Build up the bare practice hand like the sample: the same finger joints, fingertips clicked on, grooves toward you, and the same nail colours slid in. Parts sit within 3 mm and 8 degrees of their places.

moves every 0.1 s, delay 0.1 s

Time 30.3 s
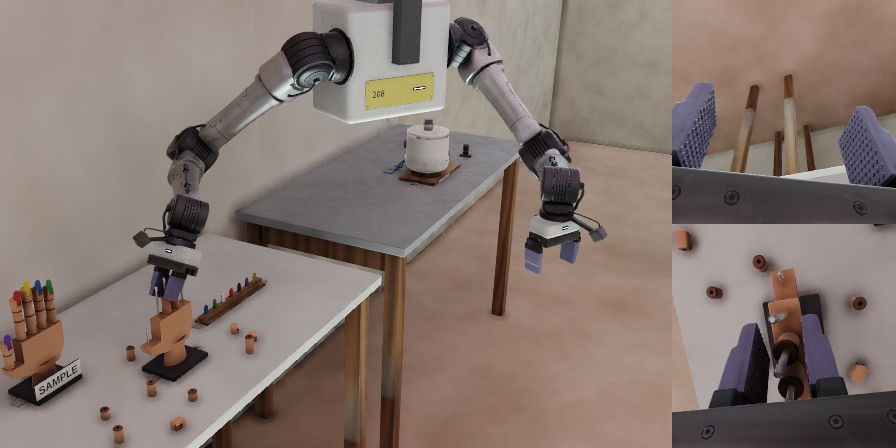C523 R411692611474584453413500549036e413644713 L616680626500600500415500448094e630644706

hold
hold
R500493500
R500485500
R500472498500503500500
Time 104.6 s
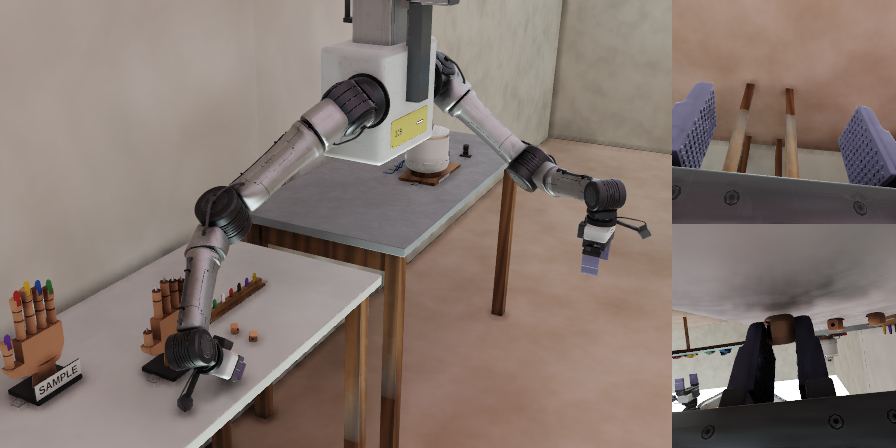C523 R448729601537567564413500550019e440657642 L659705678500600500448500415094e635668755

R495457501489500505500e468474527
R492457500481500509500e467476537
R489459500475499512500e472488547
R487462499473499513500e481504551
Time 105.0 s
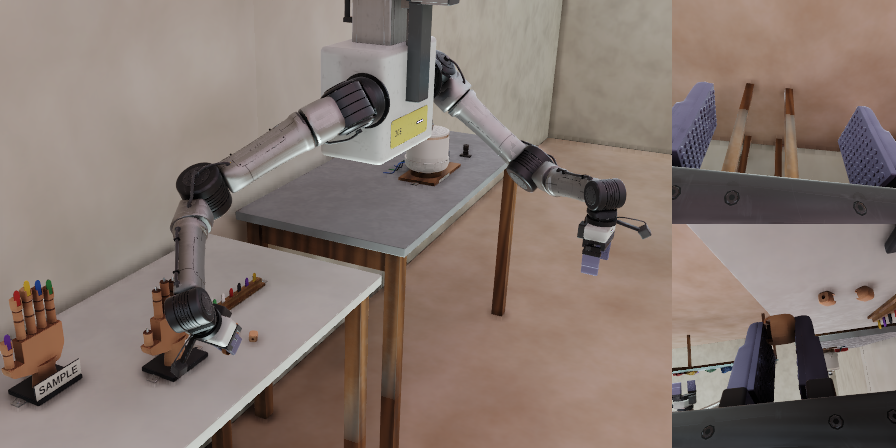C523 R447712601530579554413500550019e428646652 L659705678500600500448500415094e635668755

R485465500473500513500e489512550
R483468500473500514500e494515547
R480470500473500514500e499517545
R478472501472500514500e503520544
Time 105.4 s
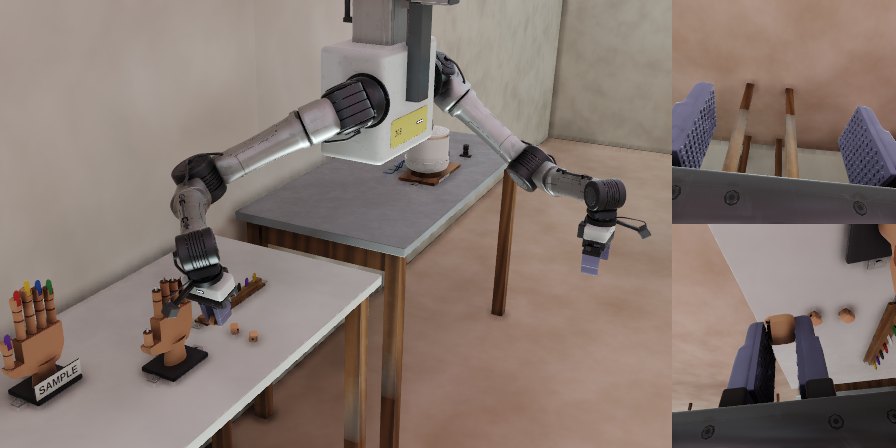C523 R440696601508598516413499549019e424650677 L659705678500600500448500415094e635668755

R476473502472500514500e508524543
R473475503473500514500e513528542
R470476504473499513500e522535540
R467477506473499514500e525533540
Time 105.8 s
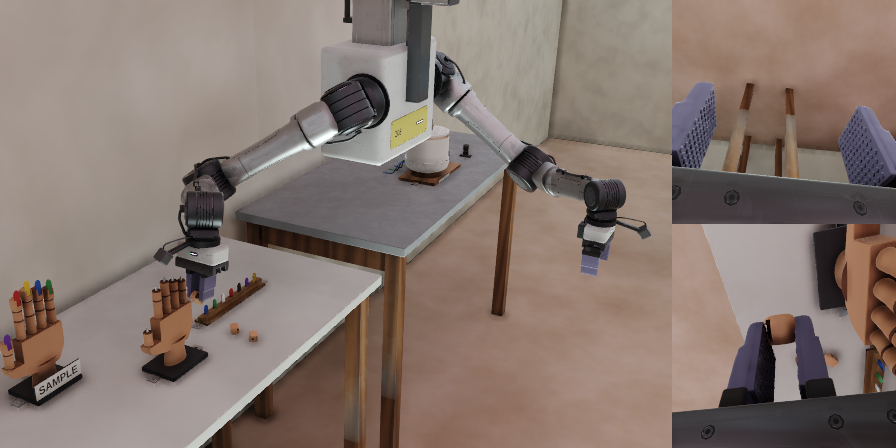C523 R430684603487597479413499549019e430661694 L659705678500600500448500415094e635668755

R465479508474500513500e521523541
R463482509476501512500
R466491508481500510500
R473501507488500507500
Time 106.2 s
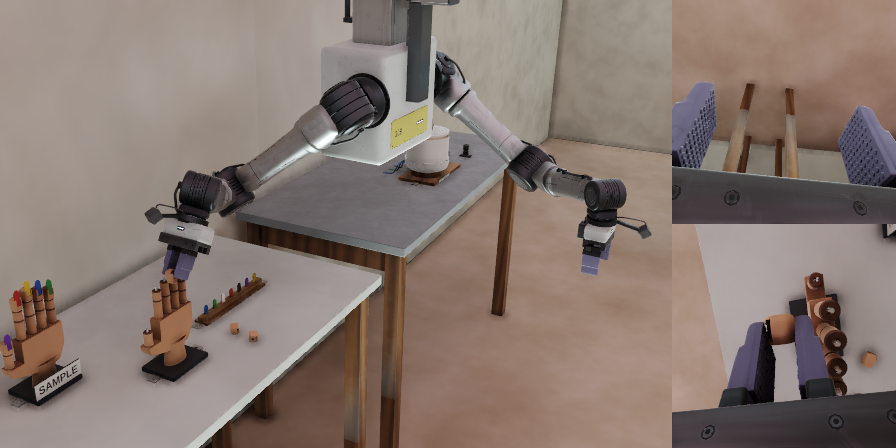C523 R416676607470580448413499549019e438668708 L659705678500600500448500415094e635668755

R485510505494500503500
R493513502
hold
R500503500
